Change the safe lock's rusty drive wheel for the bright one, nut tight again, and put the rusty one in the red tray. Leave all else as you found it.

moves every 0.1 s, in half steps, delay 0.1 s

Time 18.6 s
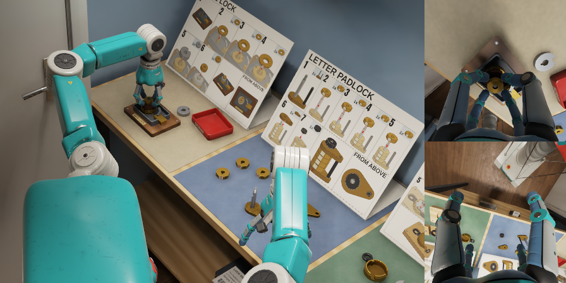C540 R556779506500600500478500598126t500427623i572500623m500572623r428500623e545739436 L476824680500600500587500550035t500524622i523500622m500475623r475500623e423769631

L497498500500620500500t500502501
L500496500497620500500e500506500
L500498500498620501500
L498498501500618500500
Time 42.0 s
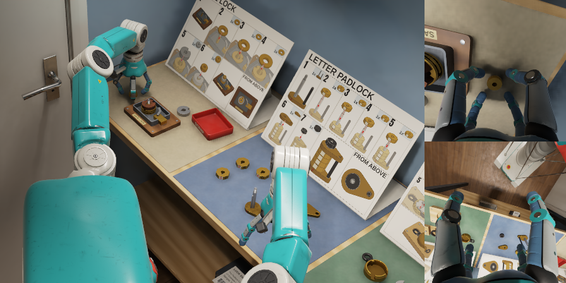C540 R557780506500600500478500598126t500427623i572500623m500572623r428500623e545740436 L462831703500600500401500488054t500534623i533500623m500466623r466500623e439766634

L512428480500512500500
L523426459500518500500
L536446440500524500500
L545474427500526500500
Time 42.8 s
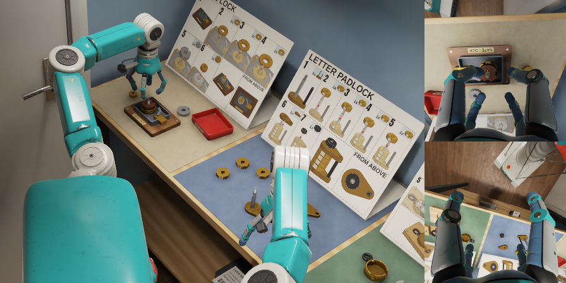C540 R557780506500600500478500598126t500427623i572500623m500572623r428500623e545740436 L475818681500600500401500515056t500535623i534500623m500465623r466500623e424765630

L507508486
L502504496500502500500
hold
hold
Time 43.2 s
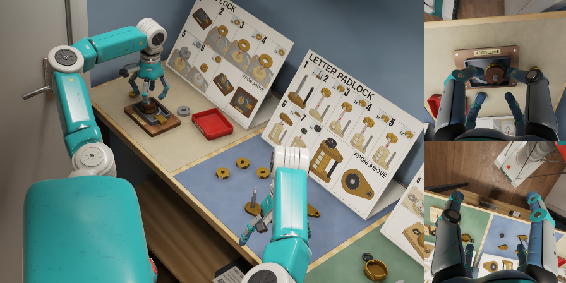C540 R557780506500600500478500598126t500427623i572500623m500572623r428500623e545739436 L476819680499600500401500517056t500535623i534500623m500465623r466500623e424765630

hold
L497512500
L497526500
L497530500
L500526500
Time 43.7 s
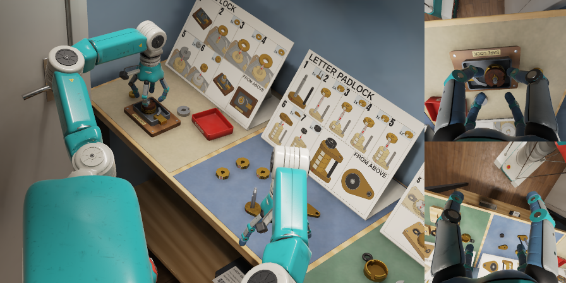C540 R557780506500600500478500598126t500427623i572500623m500572623r428500623e545739436 L476823680500600500401500517056t500535623i534500623m500465623r466500623e424765630

L500520500
L500512500t500496500i496500500m500504500r505500500
L499506498t500488500i488500500m500512500r512500500
Lt500488500
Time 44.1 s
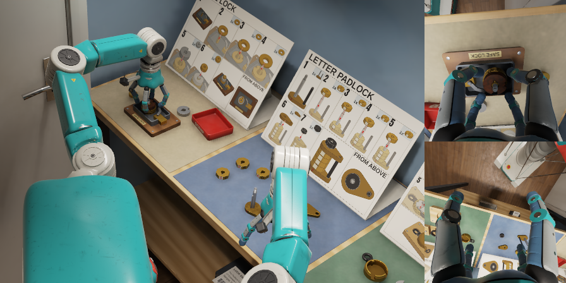C540 R557780506500600500478500598126t500427623i572500623m500572623r428500623e545739436 L476827680500600500401500517053t500533623i533500623m500467623r468500623e424765630

Lt500497499i496500499m500504499r505500499
Lt500494497i490500496m500510496r511500496
Lt500489495i483500493m500517493r518500492
Lt500487495i481500492m500519492r520500491
Lt500486494i479500490m500520491r521500490
Lt500486494i479500490m500520491r522500490
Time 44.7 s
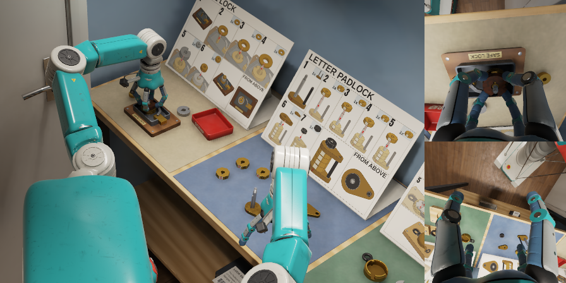C540 R557780506500600500478500598126t500427623i572500623m500572623r428500623e545739436 L476828680500600500401500516036t500525622i525500622m500475622r475500623e424765630

hold
L500492500
L500486500
L497480500
L497474500
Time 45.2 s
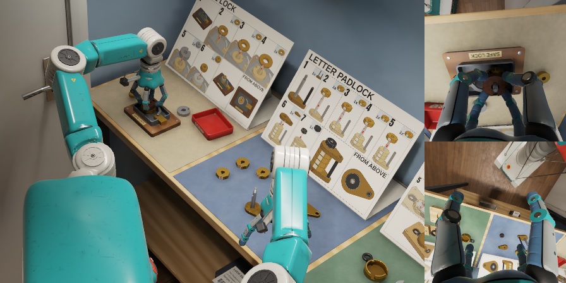C540 R557780506500600500478500598126t500427623i572500623m500572623r428500623e545739436 L476826680500600500401500517036t500525622i525500622m500475622r475500623e424765630

L500468500
L504466499
L525466495
L551468488500502500500
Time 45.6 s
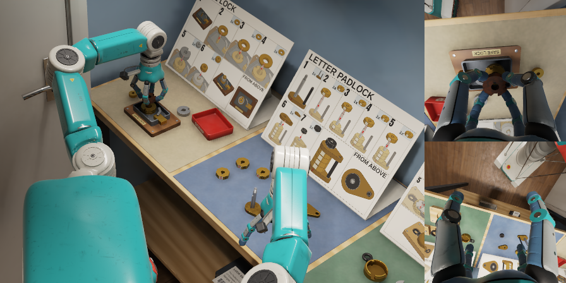C540 R556780506500600500478500598126t500427623i572500623m500572623r428500623e545739436 L477820680500600500401500516036t500525622i525500622m500475622r475500623e425764630

L578478483500504500500
L598490479500504500500
L607496477500506500500
L608496476500508500500
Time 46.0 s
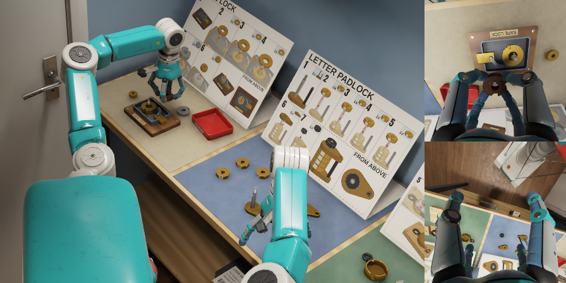C540 R557780506500600500478500598126t500427623i572500623m500572623r428500623e545739436 L495817676499600500402499519036t500525622i525500622m500475622r475500623e439763634

L608498476502506499500
L604504477500506497500e589494503
L588516483
L563526488500504500500
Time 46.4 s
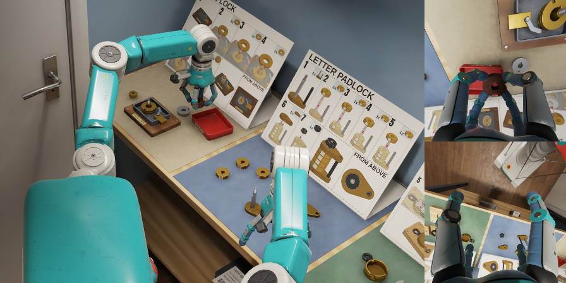C540 R557780506500600500478500598126t500427623i572500623m500572623r428500623e545739436 L519818671500600500403500524036t500525622i525500622m500475622r475500623e458762634

L535534491
L515528495502502499500
L502516499
L497504500
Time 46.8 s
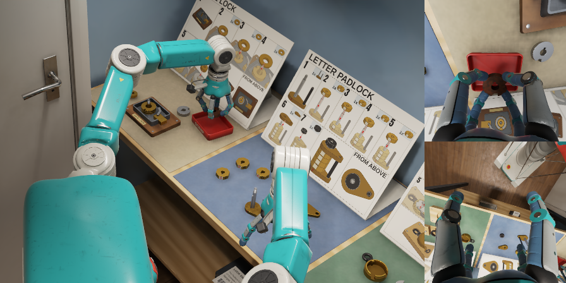C540 R557780506500600500478500598126t500427623i572500623m500572623r428500623e545739436 L526825669500600500403500526036t500525622i525500622m500475622r475500623e463764634

hold
L499498498
hold
hold
L497514500
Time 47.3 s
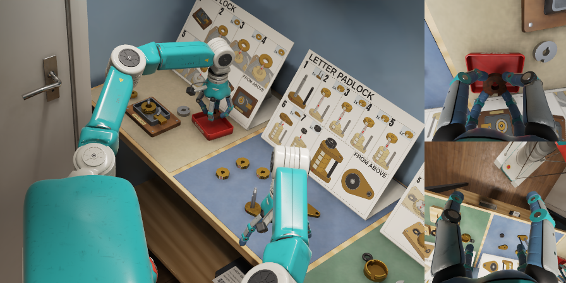C540 R557780506500600500478500598126t500427623i572500623m500572623r428500623e545739436 L526825669500600500403500526036t500525622i525500622m500475622r475500623e463764634

L497532500
L499538498
L500534500
L500524500
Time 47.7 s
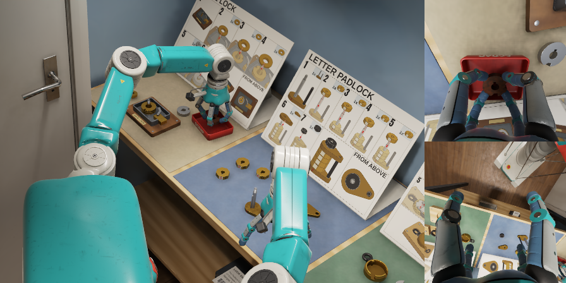C540 R557780506500600500478500598126t500427623i572500623m500572623r428500623e545739436 L526832669500600500403500526036t500525622i525500622m500475622r475500623e463766635

L497516500t500490496i484501494m500515494r517501493
L497504500t500496499i494500498m500505498r506500498
Lt500501500i501500500m500499500r499500500
Lt500502500i502500500m500498500r498500500
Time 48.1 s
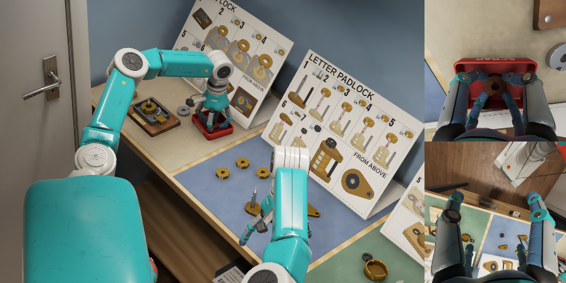C540 R557780506500600500478500598126t500427623i572500623m500572623r428500623e545739436 L526835669500600500403500526037t500525623i526500623m500474622r475500623e464767635

Lt500503500i503500500m500497500r497500500
Lt500503500i503500500m500497500r497500500
Li503500500m500497500r497500500
Li503500500r497500500
hold
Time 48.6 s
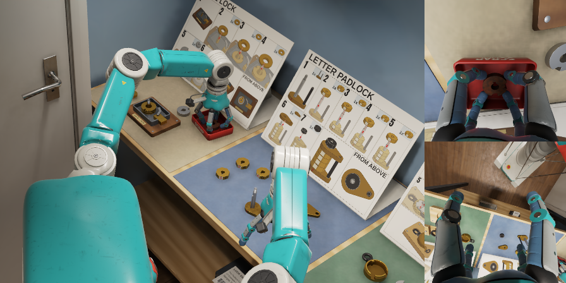C540 R557780506500600500478500598126t500427623i572500623m500572623r428500623e545739436 L526835669500600500403500526045t500529623i530500622m500470622r470500623e463767635

Li502500500r498500500
L497498500
Lm500499500
Li500500501r501500500
Li499500500r501500500
hold
L498492501m500501500
L498484501
L499470498t500501500m500500501r499500500
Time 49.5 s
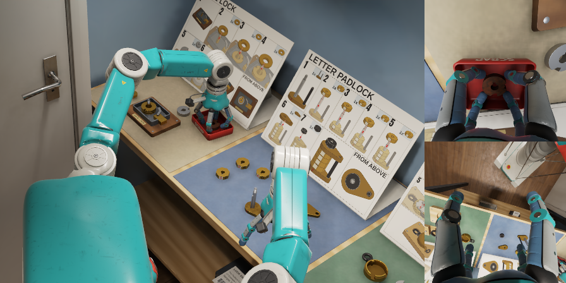C540 R557780506500600500478500598126t500427623i572500623m500572623r428500623e545739436 L526835670500600500403500526046t500529623i530500622m500470622r470500623e463767635

L499456498i501500500r498500500
L490450506500502500500t500505501i504500501m500495501r495500501
L472450519498506501500
L448462534498512501500t500504500i504500500
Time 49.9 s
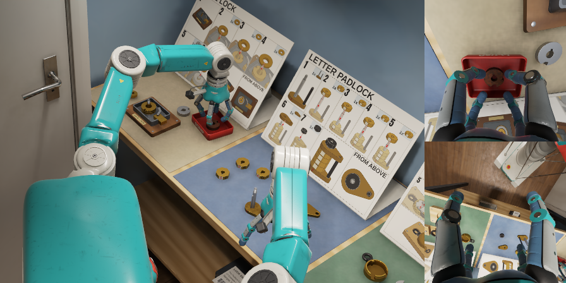C540 R557780506500600500478500598126t500427623i572500623m500572623r428500623e545739436 L524826671500600500404500527051t500532623i532500623m500468623r468500623e461764635

L422478551500520500500i502500500r498500500
L416496556500524500500
L425508551500522500500
L448518534500516500500
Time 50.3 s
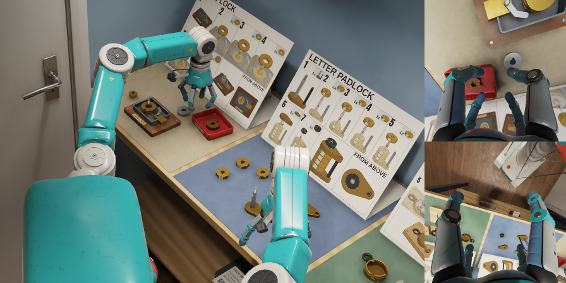C540 R556780506500600500478500598126t500427623i572500623m500572623r428500623e545739436 L509823681500600500409500541056t500535623i534500623m500466623r465500623e452765635

L469522519500510500500
L485520510
L495510504
hold
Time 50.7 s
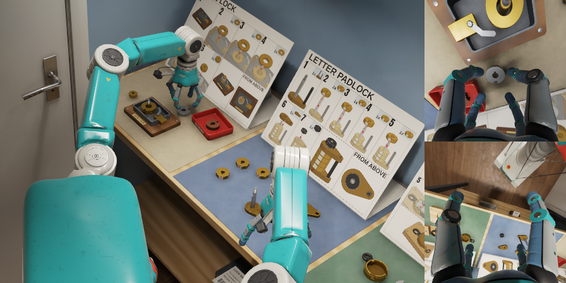C540 R557780506500600500478500598126t500427623i572500623m500572623r428500623e545739436 L503828686500600500411500546056t500535623i534500623m500465623r465500623e451766635

L499498498
L499498498
hold
hold
L499512498
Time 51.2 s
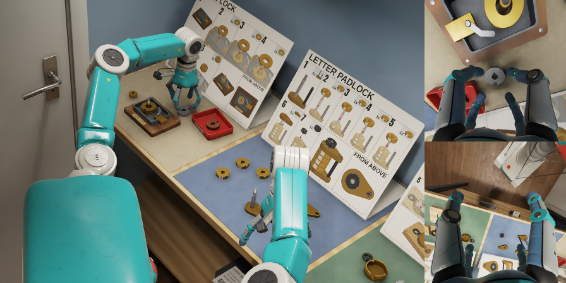C540 R557780506500600500478500598126t500427623i572500623m500572623r428500623e545739436 L503828685500600500411500546056t500535623i534500623m500465623r465500623e451766635

L499526498500502500500
L499530498
L499526498
L499518498
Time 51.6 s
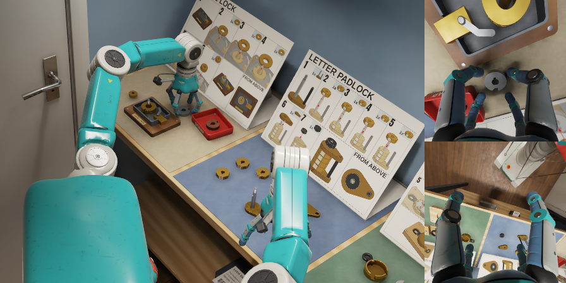C540 R557780506500600500478500598126t500427623i572500623m500572623r428500623e545739436 L503834685500600500412500547056t500535623i534500623m500466623r465500623e452767636

L497512500t500496500i496500500m500504500r504500500
L500508500t500489500i488500500m500512500r512500500
Lt500489500m500511500r512500500
Lt500499500i497500500m500504499r503500499
